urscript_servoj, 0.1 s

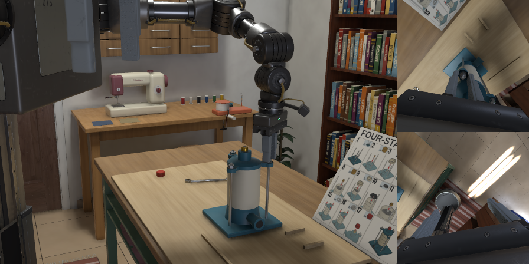R joints -19 136 28 111 -74 40 136, 425 -435 536, 0 0 -100, 0 -100 0, 110. L joints 92 31 -112 88 -69 2 -54, 560 267 210, 0 0 -100, -37 -93 0, 22. Torso joints 928. Base. Camera 622 -879 579, -21 94 -26, 98 22 0
servoj([-0.3318, 2.3653, 0.4914, 1.9366, -1.2830, 0.6934, 2.3753]) # right
rq_move(0) # right
servoj([1.6038, 0.5330, -1.9595, 1.5311, -1.2005, 0.0373, -0.9484]) # left
rq_move(205) # left
set_torso([0.928])
set_base([0.000, 0.000, 0.0000])

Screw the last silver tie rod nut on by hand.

servoj([-0.3327, 2.3637, 0.4935, 1.9354, -1.2860, 0.6929, 2.3733]) # right
servoj([1.5908, 0.5336, -1.9321, 1.5244, -1.2247, 0.0281, -0.4492]) # left
set_base([0.000, 0.000, 0.0001])
